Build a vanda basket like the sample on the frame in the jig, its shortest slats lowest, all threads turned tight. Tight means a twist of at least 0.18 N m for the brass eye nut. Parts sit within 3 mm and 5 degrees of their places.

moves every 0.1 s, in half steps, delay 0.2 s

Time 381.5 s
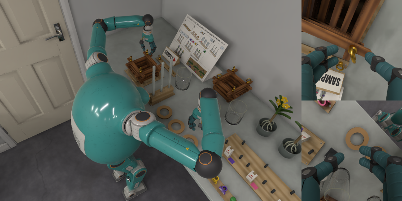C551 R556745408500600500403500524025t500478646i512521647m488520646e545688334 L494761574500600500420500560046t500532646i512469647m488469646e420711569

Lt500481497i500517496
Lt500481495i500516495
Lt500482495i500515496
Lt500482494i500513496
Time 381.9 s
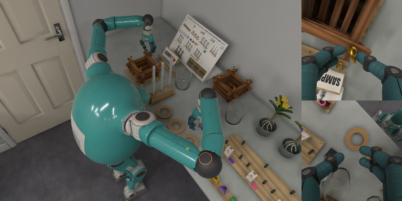C551 R556745408500600500403500524025t500478646i512521647m488520646e545688334 L494761575500600500420500560018t500512644i512486643m488469646e420711569

Lt500483494i500513496
Lt500484494i500513496
Lt500484493i500513495
Lt500483492i500509496
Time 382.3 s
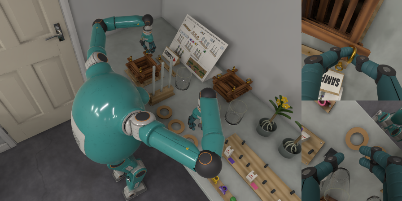C551 R556745408500600500403500524025t500478646i512521647m488520646e545688334 L493761575500600500420500560003t500502642i512495642m488469646e419711569

Lt500487493i500508496
Lt500491493
Lt500495494
L506500497500504500500t500497496
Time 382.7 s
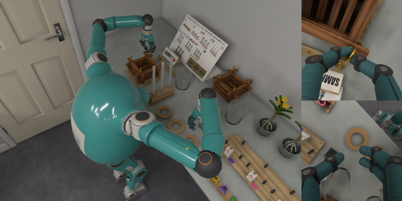C551 R556745408500600500403500524025t500478646i512521647m488520646e545688334 L493761575500600500420500560002t500500643i512494643m488469646e420711569

L503500497500522500500t500497497
L503498497499548499500
L503498497499576499500
L501500496500598500500
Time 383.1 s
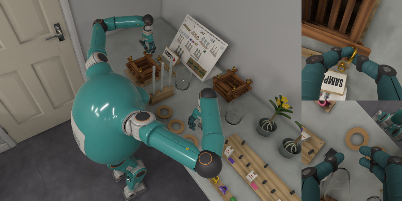C551 R556745408500600500403500524025t500478646i512521647m488520646e545688334 L494761574500600500432500573004t500504642i512496642m488469646e420711569

L501500496500608500500
L500500494500610500500i500509495
L499498496499610499500i500510495
L499498496499610499500i500507496
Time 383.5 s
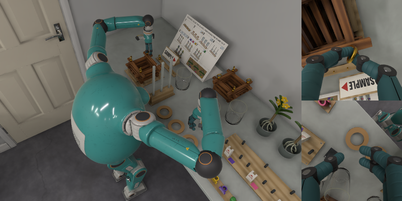C551 R557745408500600500403500524025t500478646i512521647m488520646e545688334 L494762573500600500502500600004t500504642i512496642m488469646e420712569

L497500497500610500500i500506497
L494500497500610500500
L494500497500612500500i500507496
L496500499500610500500
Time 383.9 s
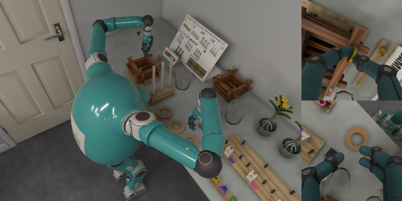C551 R557745408500600500403500524025t500478646i512521647m488520646e545688334 L493762573500600500575500567004t500504642i512496642m488469646e419712569

L494498500499610499500i500507497
L496498501499610499500i500506497
L496500501500610500500
L497500503500610500500i500509496e497494500
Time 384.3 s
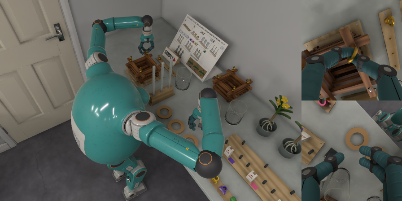C551 R557745408500600500403500524025t500478646i512521647m488520646e545688334 L492762573500600500600500491004t500504642i512496642m488469646e418712569

L496500504500612500500i500514492
L497500506499610499500i500516490
L500500506499610499500i500516490
L500500506500610500500i500516490
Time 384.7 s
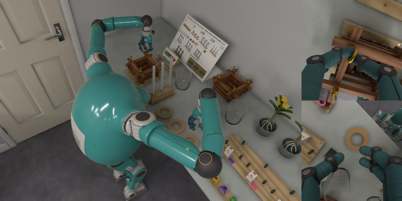C551 R556745408500600500403500524025t500478646i512521647m488520646e545688334 L492762573500600500561500420004t500505642i512498641m488469646e418712569

L501500504500610500500t500494497i500509495
L501500504500610500500i500505497
L503500503499612499500
L503500503499610499500i500505497
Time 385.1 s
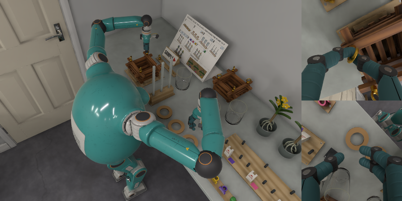C551 R556745408500600500403500524025t500478646i512521647m488520646e545688334 L492762574500600500483500402005t500505643i512498641m488469646e418712569

L503500503500610500500i500505497
L503500503500608500500
L504500501500588500500
L504500501500562500500
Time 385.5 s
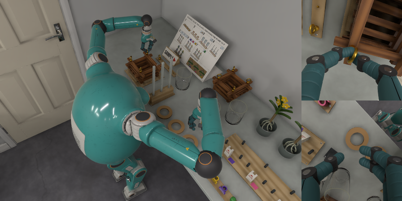C551 R556745408500600500403500524025t500478646i512521647m488520646e545688334 L492762575500600500416500445005t500505642i512497642m488469646e418713569

L501500501500534500500
hold
hold
hold
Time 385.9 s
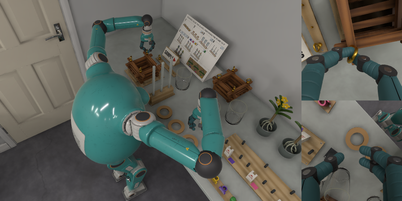C551 R556745408500600500403500524025t500478646i512521647m488520646e545688334 L493762575500600500404501472004t500504642i512497641m488469646e419713569

hold
Lt500513503i500490505
Lt500517503i500485504
Lt500517503
Lt500517501i500487502
Lt500513500i500486501
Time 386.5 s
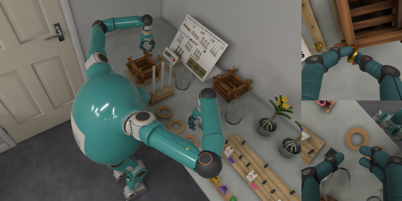C551 R556745408500600500403500524025t500478646i512521647m488520646e545688334 L493762575500600500404500472021t500517645i512487645m488469646e419713569

Lt500509500i500487501
hold
Li500495500
hold
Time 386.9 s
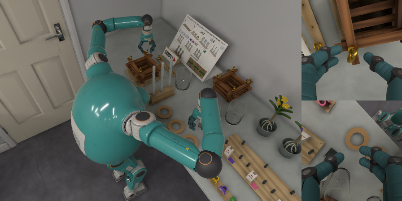C551 R556745408500600500403500524025t500478646i512521647m488520646e545688334 L493762575500600500404500472044t500531645i512472647m488469646e419713569

hold
L500500500500478500500
L499500499500450500500
L496498499500422500500
